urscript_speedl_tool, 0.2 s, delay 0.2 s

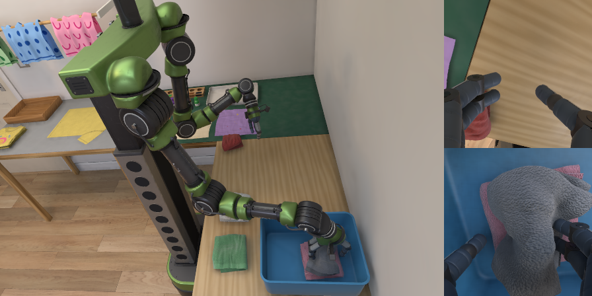R 201 1010 515, 0 100 0, -100 0 9, 79, tips 0 -48 146, 12 50 147, -12 47 147. L 12 952 1143, 2 100 -7, 24 -7 -97, 42, tips 0 30 145, 12 -29 147, -12 -29 147. Base. Camera 1062, -11 66 74, 99 17 0

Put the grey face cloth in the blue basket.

speedl(in_tool([-0.002, 0.001, -0.076, 0.00, 0.00, 0.00]), a=5) # right
rq_move(106) # right
set_thumb([0.000, -0.005, 0.000]) # right
set_index([0.000, -0.008, 0.000]) # right
set_middle([0.000, 0.002, 0.000]) # right
speedl(in_tool([0.000, 0.000, 0.000, 0.00, 0.00, 0.00]), a=5) # left
rq_move(169) # left
set_thumb([0.000, 0.000, 0.000]) # left
set_index([0.000, 0.000, 0.000]) # left
set_middle([0.000, 0.000, 0.000]) # left
set_base([0.000, 0.000, 0.00])
